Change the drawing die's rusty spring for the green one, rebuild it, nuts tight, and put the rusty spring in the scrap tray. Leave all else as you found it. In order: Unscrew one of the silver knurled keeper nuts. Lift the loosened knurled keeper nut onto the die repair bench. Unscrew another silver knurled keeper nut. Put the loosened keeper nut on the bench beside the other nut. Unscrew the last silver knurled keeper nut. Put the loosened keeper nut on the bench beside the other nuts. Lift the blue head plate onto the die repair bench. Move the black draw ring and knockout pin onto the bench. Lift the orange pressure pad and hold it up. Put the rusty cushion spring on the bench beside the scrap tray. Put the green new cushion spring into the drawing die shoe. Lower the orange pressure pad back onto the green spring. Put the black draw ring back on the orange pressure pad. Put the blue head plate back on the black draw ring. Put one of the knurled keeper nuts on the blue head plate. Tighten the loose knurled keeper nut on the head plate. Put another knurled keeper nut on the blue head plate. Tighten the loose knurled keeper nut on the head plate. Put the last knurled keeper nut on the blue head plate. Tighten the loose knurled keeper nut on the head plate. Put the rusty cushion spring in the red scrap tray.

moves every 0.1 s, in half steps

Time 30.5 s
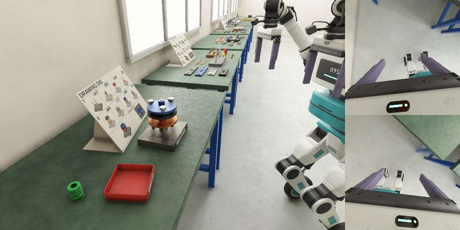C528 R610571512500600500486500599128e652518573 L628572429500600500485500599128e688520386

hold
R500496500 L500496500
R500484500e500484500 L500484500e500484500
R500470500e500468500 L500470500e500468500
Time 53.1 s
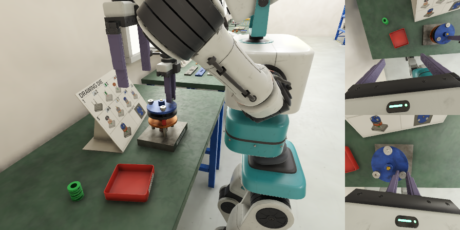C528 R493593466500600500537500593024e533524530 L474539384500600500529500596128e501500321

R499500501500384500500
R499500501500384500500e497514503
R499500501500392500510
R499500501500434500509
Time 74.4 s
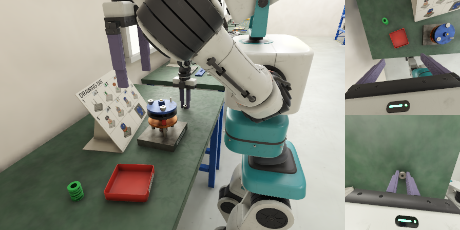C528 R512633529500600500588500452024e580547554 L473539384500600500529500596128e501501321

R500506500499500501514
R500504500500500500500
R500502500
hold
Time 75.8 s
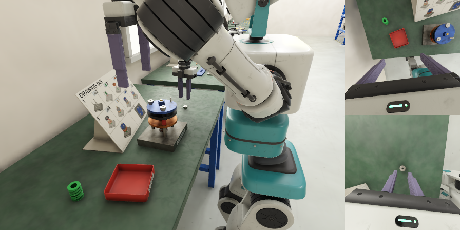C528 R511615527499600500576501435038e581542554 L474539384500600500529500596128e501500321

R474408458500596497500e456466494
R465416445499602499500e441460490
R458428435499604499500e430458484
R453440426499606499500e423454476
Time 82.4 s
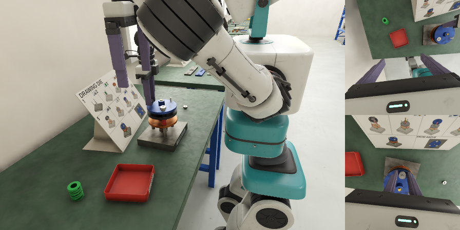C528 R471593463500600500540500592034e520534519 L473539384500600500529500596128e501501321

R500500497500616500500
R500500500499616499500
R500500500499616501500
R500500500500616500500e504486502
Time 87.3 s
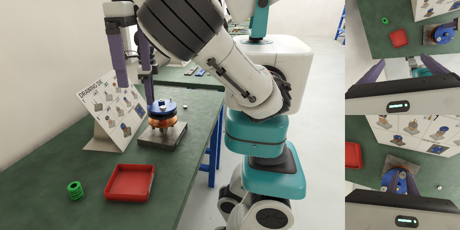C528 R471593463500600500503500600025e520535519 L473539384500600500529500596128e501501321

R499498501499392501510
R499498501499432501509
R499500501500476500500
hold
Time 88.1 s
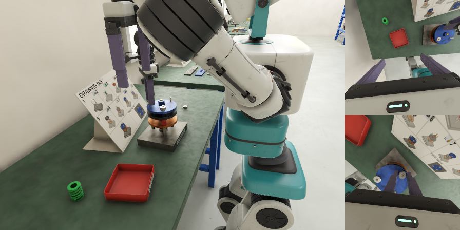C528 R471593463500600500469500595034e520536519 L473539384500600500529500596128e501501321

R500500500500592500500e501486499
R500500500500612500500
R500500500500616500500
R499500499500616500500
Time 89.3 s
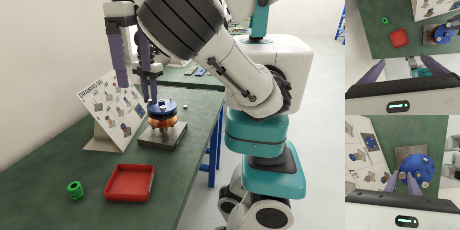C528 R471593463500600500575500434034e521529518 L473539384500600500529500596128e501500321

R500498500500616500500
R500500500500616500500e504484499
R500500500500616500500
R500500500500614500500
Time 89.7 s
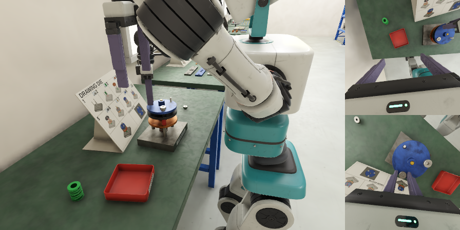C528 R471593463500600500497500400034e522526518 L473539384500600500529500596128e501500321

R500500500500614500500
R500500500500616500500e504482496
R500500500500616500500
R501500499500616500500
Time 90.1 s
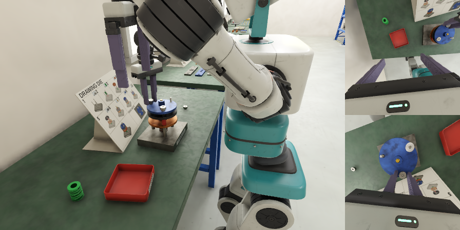C528 R471593463500600500421500438034e523523517 L473539384500600500529500596128e501501321

R500500500500616500500
R500500500500616500500e506474492
R500500500500608500467
R500500500500568500500
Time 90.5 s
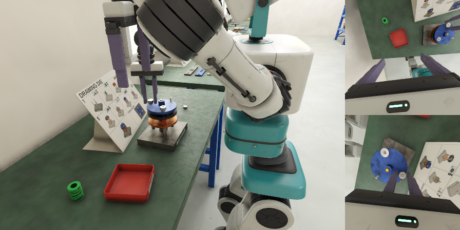C528 R471593463500600500401500514034e524518516 L473539384500600500529500596128e501501321

R500500500500526500500
hold
hold
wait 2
R500498500500450500500
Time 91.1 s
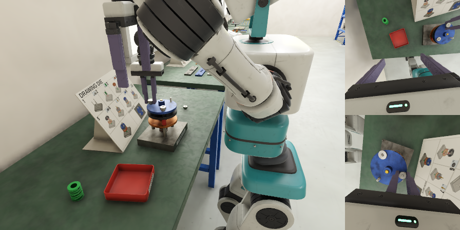C528 R471593463500600500402500520025e524518515 L473539384500600500529500596128e501501321

R500498500500402500500
R500498500500386500500
R500498500500384500500
R500498500500384500500
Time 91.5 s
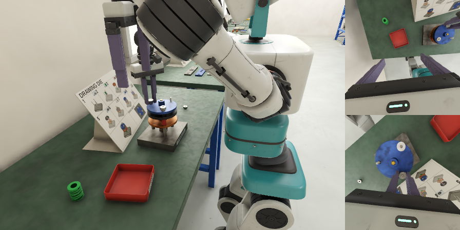C528 R471593463500600500418500443025e523522517 L473539384500600500529500596128e501501321

R500498500500384500500
R500498500500384500500
R500498500500384500500
R500498500500384500500e500508503
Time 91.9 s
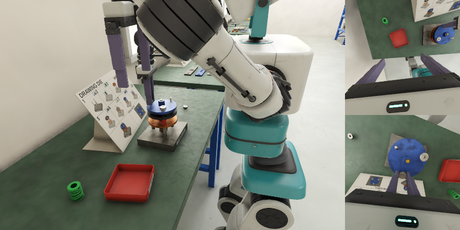C528 R471593463500600500481500402025e522526518 L473539384500600500529500596128e501501321

R500498500500384500500
R500498500500384500500
R500498500500384500500
R499498501500384500500
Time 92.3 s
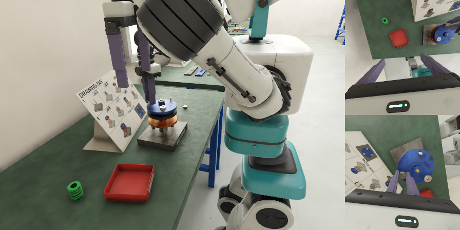C528 R471593463500600500571500430025e521529518 L473539384500600500529500596128e501501321

R499498501500384500500
R499498501500384500500
R499498501500384500500
R499498501500384500500e499506501
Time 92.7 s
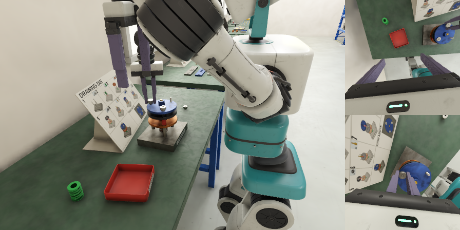C528 R471593463500600500599500511025e521532519 L473539384500600500529500596128e501501321

R499498501500384500500
R499498501500384500500
R499498501500384500500
R499498501500384500500
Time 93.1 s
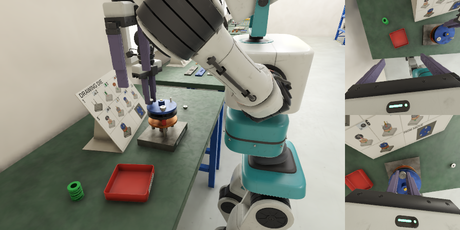C528 R471593463500600500555500584025e520534519 L473539384500600500529500596128e501500321

R499498501500384500500
R499498501500384500500
R499498501500392500510e501502501
R499498501500432500508
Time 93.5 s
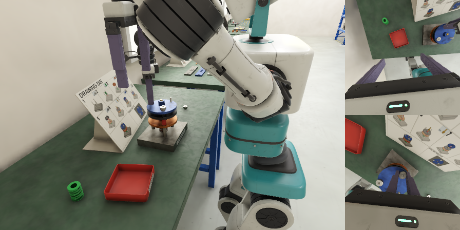C528 R471593463500600500473500596025e520536519 L473539384500600500529500596128e501500321

R499498501500476500500
hold
R500500500500508500500
R501502499500550500500
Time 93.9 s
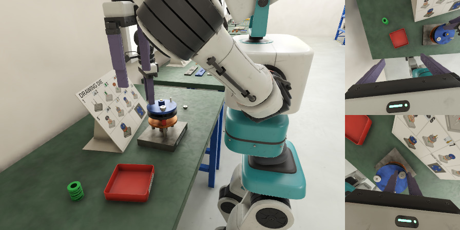C528 R471593463500600500465500594033e520536519 L473539384500600500529500596128e501500321

R501502499500594500500
R500500500500612500500
R500500500500614500500
R500500500500616500500e504488502
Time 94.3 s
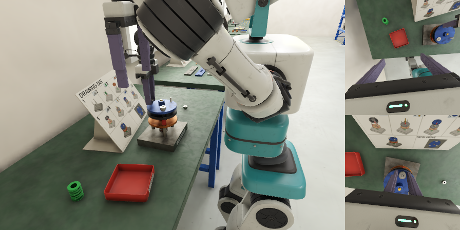C528 R471593463500600500540500592033e520535519 L473539384500600500529500596128e501500321

R500500500500616500500
R500500500500616500500
R500500500500616500500
R500500500499616501500
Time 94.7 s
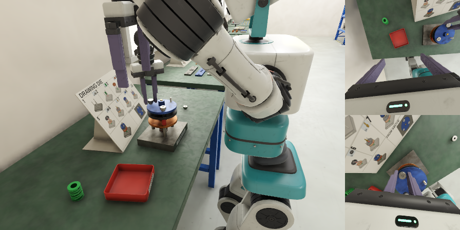C528 R471593463500600501593500537033e520532518 L473539384500600500529500596128e501501321

R501500499499616501500e504486502
R500500500499616499500
R500500500499616499500
R500500500500616500500
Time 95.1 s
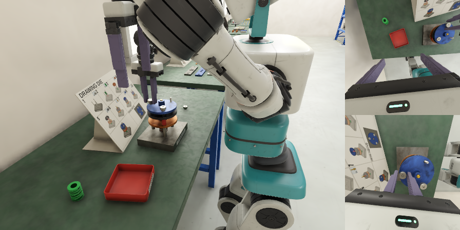C528 R471593463500600500582500443033e521530518 L473539384500600500529500596128e501500321

R500500500500616500500e504482499
R499500499500616500500
R500500500500616500500
R500498500500614500500
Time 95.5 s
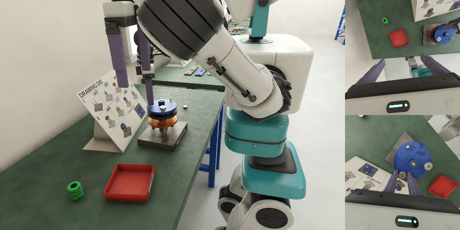C528 R471593463500600500508500400033e522526518 L473539384500600500529500596128e501500321

R500500500500614500500
R500500500500616500500
R500500500500616500500e504478493
R500500500500616500500
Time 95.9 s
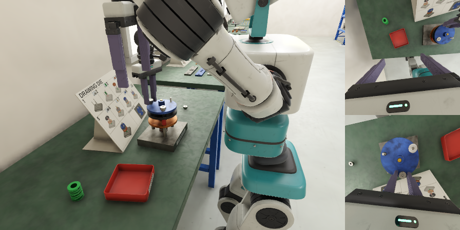C528 R471593463500600500429500430033e523523517 L473539384500600500529500596128e501501321

R500498500500616500500
R500500500500616500500
R500500500500608500467
R500500500499568499500
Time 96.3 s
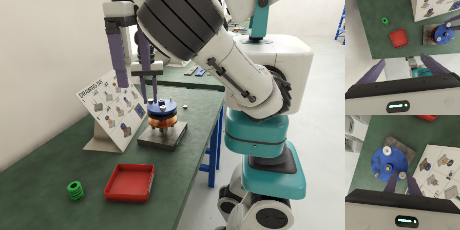C528 R471593463499600500400499508033e524519516 L473539384500600500529500596128e501501321

R500500500499526499500
hold
hold
hold
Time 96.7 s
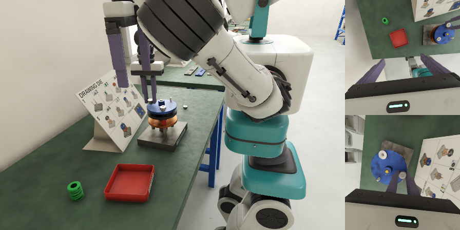C528 R471593463500600499402500520025e524519516 L473539384500600500529500596128e501501321

hold
hold
R500500500501450501500
R500500500501402501500
R500500500500386500500
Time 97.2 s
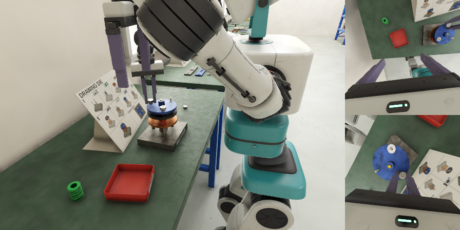C528 R471593463500600500404500473025e523521517 L473539384500600500529500596128e501501321

R500500500500384500500
R500500500501384501500e497512503
R500500500500384500500
R500500500500384500500
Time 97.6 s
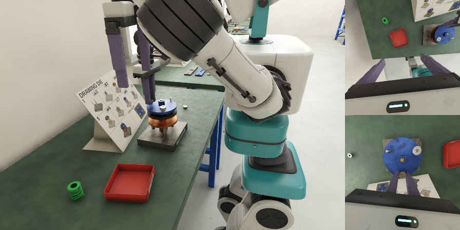C528 R471593463500600500460500409025e522524517 L473539384500600500529500596128e501501321

R500500500499384501500
R500500500500384500500
R500500500500384500500
R500500500500384500500e500506503
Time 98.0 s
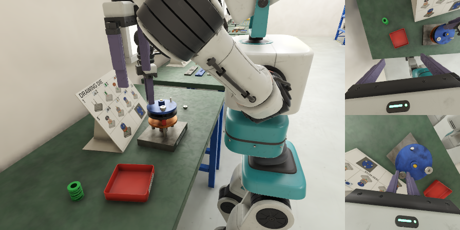C528 R471593463500600500545500411025e521528518 L473539384500600500529500596128e501501321

R500500500500384500500
R500500500500384500500
R499500501500384500500
R499500501500382500500
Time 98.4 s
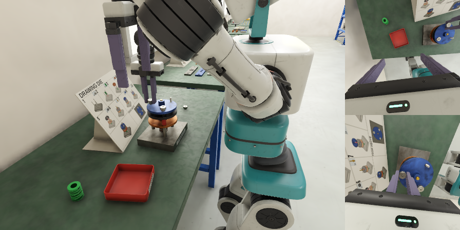C528 R471593463500600500594500467025e521530518 L473539384500600500529500596128e501501321

R499500501500384500500
R499500501500384500500
R499500501500384500500
R499500501500384500500
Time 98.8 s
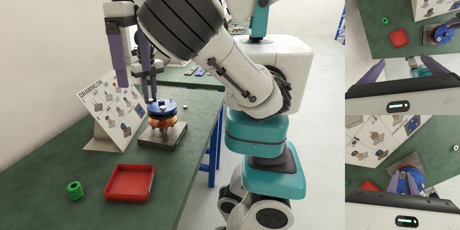C528 R471593463500600500579500561025e520533519 L473539384500600500529500596128e501501321

R499500501500384500500e500502500
R499500501500384500500
R499500501500384500500
R499500501500384500500
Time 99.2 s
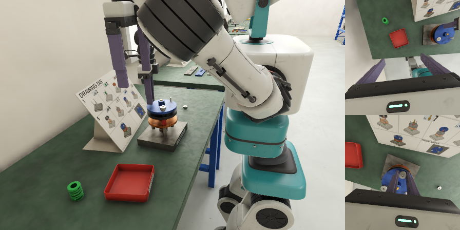C528 R471593463500600500503500600025e520535519 L473539384500600500529500596128e501501321

R499500501500392500510
R499500501500432500508
hold
hold
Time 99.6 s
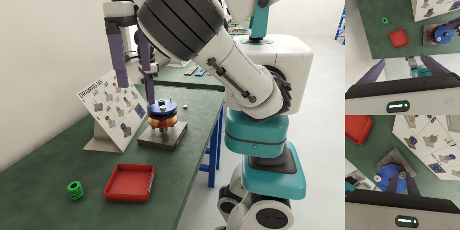C528 R471593463500600500462500593026e520536519 L473539384500600500529500596128e501501321

hold
R500500500500500500500
R500500497500508500500
R500500497500550500500
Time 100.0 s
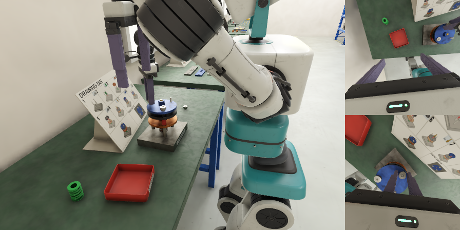C528 R471593463500600500470500595033e520536519 L473539384500600500529500596128e501501321

R500500500500592500500
R500500500500612500500
R500500500500616500500e503486500
R500500500500616500500
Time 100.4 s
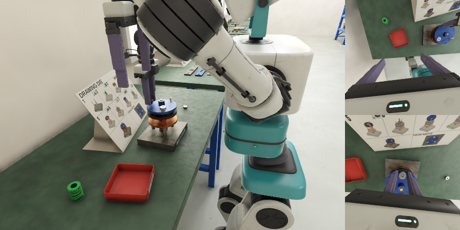C528 R471593463500600500550500586033e520534519 L473539384500600500529500596128e501501321

R500500500500616500500
R500500500500616500500
R500500500500616500500
R500500500499616501500
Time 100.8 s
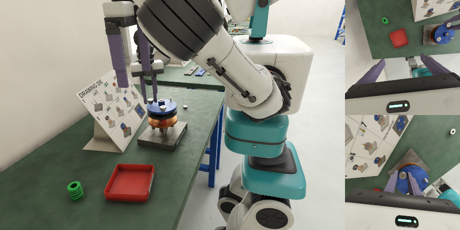C528 R470593463500600501599500516033e520532518 L473539384500600500529500596128e501501321

R500500500499616501500e504484502
R500500500499616499500
R500500500499614499500
R500500500500614500500
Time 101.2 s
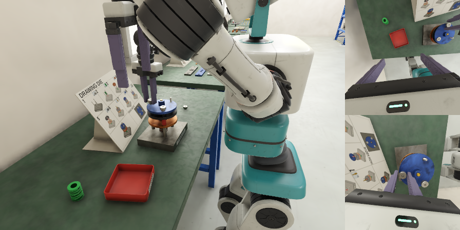C528 R471593463500600500576500435033e521530518 L473539384500600500529500596128e501500321

R500498500500616500500
R501500499500616500500
R501500501500616500500e506480497
R500500500500616500500
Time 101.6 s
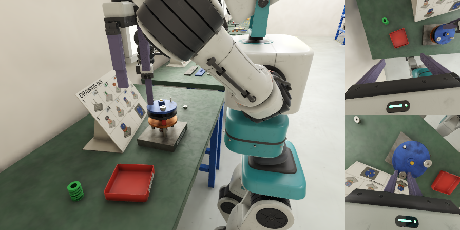C528 R471593463500600500497500400033e522526518 L473539384500600500529500596128e501501321

R500500500500616500500
R500500500500616500500
R500500500500616500500
R500500500500616500500
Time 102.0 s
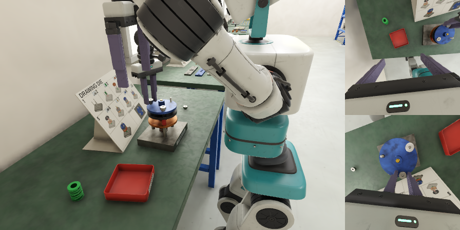C528 R471593463500600500421500438033e523523517 L473539384500600500529500596128e501501321

R500500500500616500500
R500500500501616499500
R500498500500608500467e505474490
R500500500500568500500
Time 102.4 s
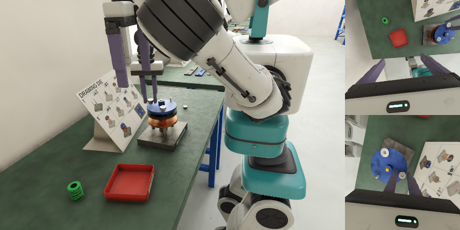C528 R471593463500600500401500515029e524519516 L473539384500600500529500596128e501501321

R500500500500524500500
hold
hold
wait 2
R499500499500452500500
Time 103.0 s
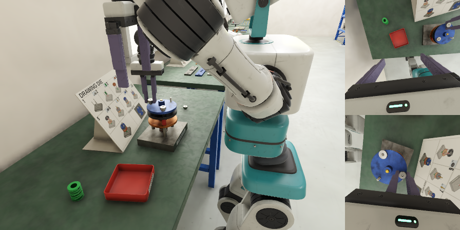C528 R471592463500600500402500519025e524518516 L474539384500600500529500596128e501501321

R499500499500402500500
R499500499500384500500
R500500500500382500500
R500500500500384500500
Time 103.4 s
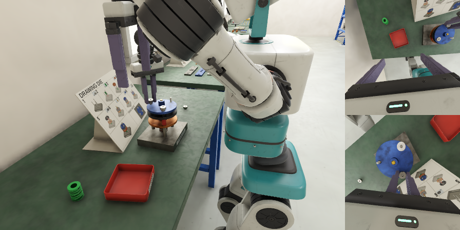C528 R471592463500600500418500443025e523522517 L473539384500600500529500596128e501501321

R500500500500384500500
R500500500500384500500
R500500500500384500500
R500500500500384500500e499508501
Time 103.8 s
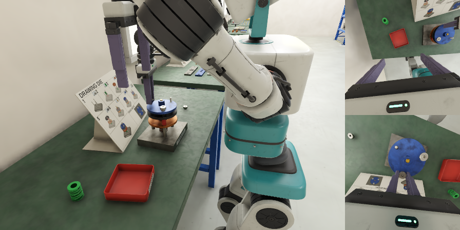C528 R471592463500600500492500400025e522526518 L473539384500600500529500596128e501501321

R500500500500384500500
R500500500500384500500
R501500501500384500500
R501500501500384500500
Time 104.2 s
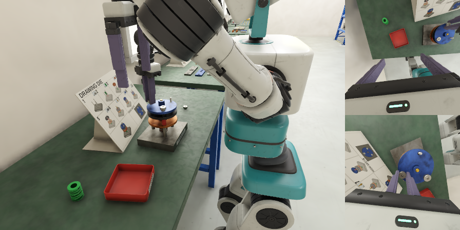C528 R471592463500600500572500430025e521529518 L473539384500600500529500596128e501501321

R500500503500384500500
R500500503500384500500
R500500503501384501500
R499500501501384501500e500508503
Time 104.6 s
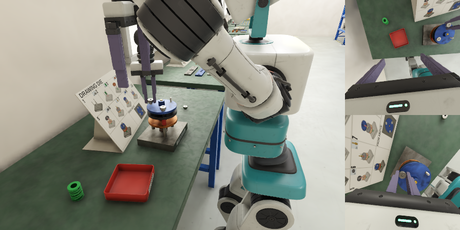C528 R471592463500600500599500511025e521532519 L473539384500600500529500596128e501501321

R499500501500384500500
R499500501500384500500
R499500501501384501500
R499500501499384501500
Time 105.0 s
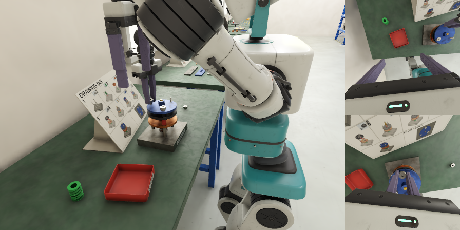C528 R471592463500600500555500584025e520534519 L473539384500600500529500596128e501500321

R499500501500384500500e500502500
R499500501501384501500
R499500501501392501500
R499496501500432500500
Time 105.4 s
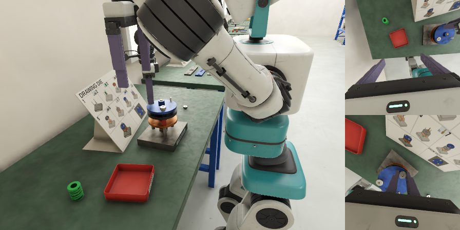C528 R471592463500600500473500596025e520536519 L473539384500600500529500596128e501501321

R499492499500476500500
hold
hold
hold
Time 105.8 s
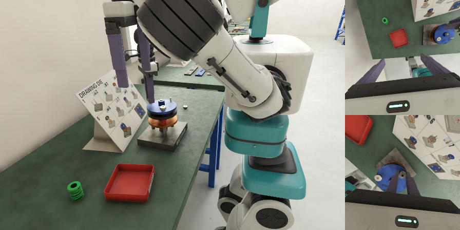C528 R471591463500600500463500593025e520535518 L473539384500600500529500596128e501501321

R500480500
R500462500
R503456503
R510460510500504500500
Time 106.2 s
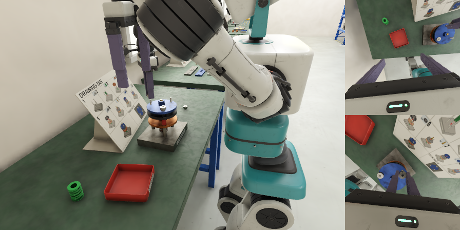C528 R471585463500600500463500593025e520532518 L473539384500600500529500596128e501501321

R530468532500514500500
R552476553500528500500
R566484567500552500500
R573492574500574497500e571496570
